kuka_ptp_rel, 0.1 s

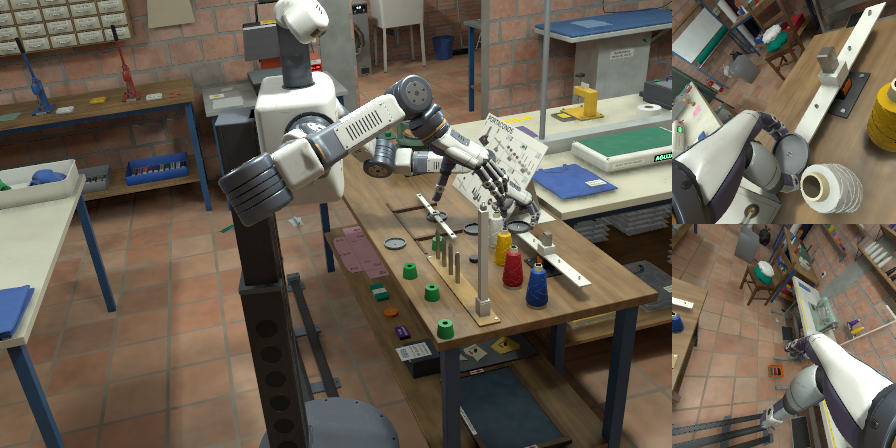R joints 65 110 -39 135 -92 78 -132, 359 -420 475, 0 -1 -100, 96 -29 0, 96, tips 15 -12 123, 21 106 124, 4 106 125, -13 107 122, -28 104 102. L joints 34 24 -31 68 38 -53 -3, 663 224 66, 0 -1 -100, -94 33 0, 64, tips 15 -7 124, 24 -86 126, 6 -86 125, -10 -43 56, -22 -42 51. Torso joints 830. Base. Camera 109 -1504 976, 0 90 -44, 99 -4 -10

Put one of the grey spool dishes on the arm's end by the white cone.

L: PTP_REL {A1 -0.18, A2 -0.12, A3 0.08, A4 -0.37, A5 0.20, A6 0.89, A7 -0.40}
L: GRIP(49.1)
